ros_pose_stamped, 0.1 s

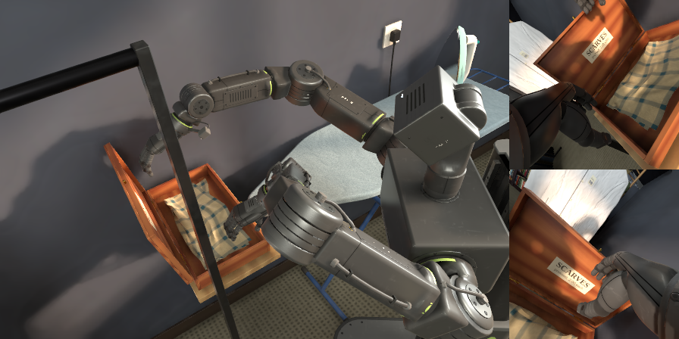R 677 -154 256, 19 11 -98, 83 52 22, 51, tips 13 7 104, 18 71 105, 3 71 105, -10 71 102, -24 73 92. L 466 -56 136, 16 4 -99, -95 -27 -17, 52, tips 13 -7 104, 17 -71 106, 4 -72 105, -10 -72 102, -23 -73 91. Base. Camera 303 539 880, 14 -73 -67, -99 -9 -11
right_pose: {position: {x: 0.6771, y: -0.1539, z: 0.2560}, orientation: {x: 0.482, y: 0.869, z: 0.095, w: 0.056}}
right_gripper: {position: 0.0514}
right_thumb: {thumb_x: 0.0125, thumb_y: 0.0071, thumb_z: 0.1043}
right_index: {index_x: 0.0175, index_y: 0.0710, index_z: 0.1052}
right_middle: {middle_x: 0.0034, middle_y: 0.0711, middle_z: 0.1050}
right_ring: {ring_x: -0.0104, ring_y: 0.0711, ring_z: 0.1022}
right_little: {little_x: -0.0235, little_y: 0.0734, little_z: 0.0919}
left_pose: {position: {x: 0.4664, y: -0.0559, z: 0.1357}, orientation: {x: -0.794, y: 0.602, z: -0.052, w: 0.067}}
left_gripper: {position: 0.0515}
left_thumb: {thumb_x: 0.0126, thumb_y: -0.0072, thumb_z: 0.1045}
left_index: {index_x: 0.0174, index_y: -0.0711, index_z: 0.1055}
left_middle: {middle_x: 0.0037, middle_y: -0.0715, middle_z: 0.1054}
left_ring: {ring_x: -0.0104, ring_y: -0.0716, ring_z: 0.1024}
left_little: {little_x: -0.0235, little_y: -0.0730, little_z: 0.0913}
base: {forward: 0.0000, left: 0.0000, turn_left: 0.000}

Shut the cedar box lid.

right_pose: {position: {x: 0.6815, y: -0.1039, z: 0.2918}, orientation: {x: 0.494, y: 0.862, z: 0.093, w: 0.057}}
right_gripper: {position: 0.0511}
right_thumb: {thumb_x: 0.0122, thumb_y: 0.0073, thumb_z: 0.1040}
right_index: {index_x: 0.0174, index_y: 0.0711, index_z: 0.1051}
right_middle: {middle_x: 0.0033, middle_y: 0.0711, middle_z: 0.1050}
right_ring: {ring_x: -0.0109, ring_y: 0.0714, ring_z: 0.1024}
right_little: {little_x: -0.0235, little_y: 0.0735, little_z: 0.0919}
left_pose: {position: {x: 0.4128, y: -0.0538, z: 0.1459}, orientation: {x: -0.794, y: 0.602, z: -0.048, w: 0.066}}
left_gripper: {position: 0.0514}
left_thumb: {thumb_x: 0.0127, thumb_y: -0.0077, thumb_z: 0.1041}
left_index: {index_x: 0.0173, index_y: -0.0708, index_z: 0.1049}
left_middle: {middle_x: 0.0037, middle_y: -0.0712, middle_z: 0.1046}
left_ring: {ring_x: -0.0110, ring_y: -0.0708, ring_z: 0.1029}
left_little: {little_x: -0.0234, little_y: -0.0730, little_z: 0.0913}
base: {forward: 0.0001, left: 0.0000, turn_left: 0.000}
